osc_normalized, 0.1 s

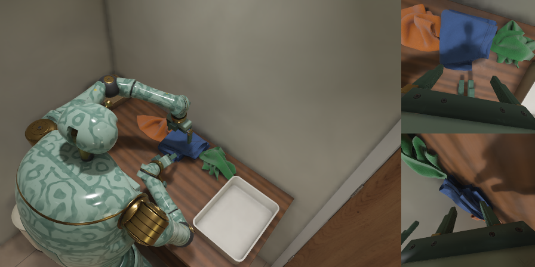R 475 20 77, 85 14 -51, -51 46 -72, 54. L 553 31 185, 10 -1 -99, -1 -100 0, 110. Base. Camera -182 -524 1249, 57 34 -75, 61 -79 10

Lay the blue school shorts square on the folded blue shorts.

[-0.002, -0.003, -0.010, 0.077, 0.032, -0.056, 0.11, 0.000, 0.000, 0.000, 0.000, 0.000, 0.000, -1.00, 0.000, 0.000, 0.000]
